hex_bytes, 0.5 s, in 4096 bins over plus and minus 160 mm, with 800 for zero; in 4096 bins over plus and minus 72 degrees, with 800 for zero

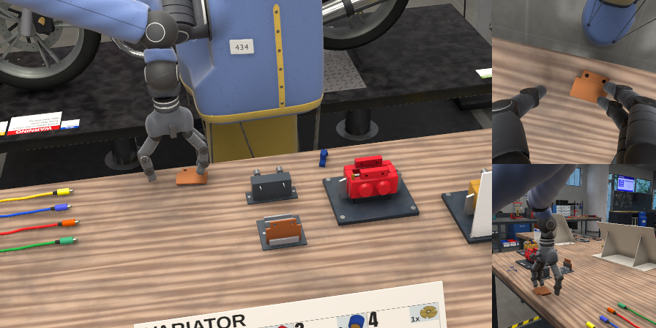R -229 992 1346, 0 100 0, 96 0 27, 98, tips 0 -62 177, 15 62 178, -15 55 179. Camera 1034, -3 59 81, 100 6 0

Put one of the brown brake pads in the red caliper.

7E17F17DF7FF80480656F8007EC8068008008008008457FE
